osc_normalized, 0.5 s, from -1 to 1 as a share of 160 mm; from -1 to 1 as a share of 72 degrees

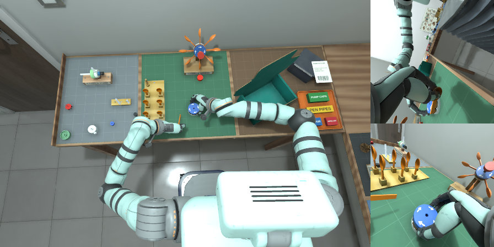R 499 86 31, -13 36 -92, 94 34 0, 49, tips 13 6 104, 17 68 106, 3 67 105. L 396 163 64, 34 -30 -89, 15 95 -26, 0, tips 13 -34 104, 17 -44 106, 3 -44 106. Base. Camera 161 147 967, 27 -1 -96, -5 -100 0

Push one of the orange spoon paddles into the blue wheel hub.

[0.000, 0.000, 0.000, 0.000, 0.000, 0.000, 0.13, 0.000, 0.000, 0.000, 0.000, 0.000, 0.000, 0.000, 0.000, 0.000, -0.003, -0.137, -0.192, 0.127, -0.210, -0.215, 0.99, 0.000, 0.000, 0.000, 0.000, 0.000, 0.000, 0.000, 0.000, 0.000, 0.000, 0.000, 0.000]
